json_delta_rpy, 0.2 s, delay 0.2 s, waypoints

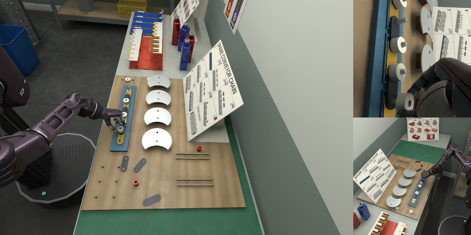R 471 -252 884, 24 -44 -86, 88 48 -1, 13, tips 13 22 104, 13 56 105, 5 38 55, -9 35 49, -18 34 44. Base. Camera 500 -714 1527, 27 56 -78, 95 -31 11

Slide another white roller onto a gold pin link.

{"arm": {"position": {"x": -0.2, "y": 0.1, "z": -14.3}, "rotation": {"roll": 0.3, "pitch": -0.2, "yaw": 0.2}, "grip": 0.00, "thumb": {"thumb_x": 0.6, "thumb_y": 7.6, "thumb_z": -2.0}, "index": {"index_x": 0.8, "index_y": -7.8, "index_z": -1.7}, "middle": {"middle_x": 0.0, "middle_y": 0.0, "middle_z": -0.1}, "ring": {"ring_x": -0.1, "ring_y": 0.4, "ring_z": 0.3}, "little": {"little_x": 0.5, "little_y": 0.3, "little_z": 0.7}}, "base": {"forward": 0.1, "left": -0.1, "turn_left": 0.0}}
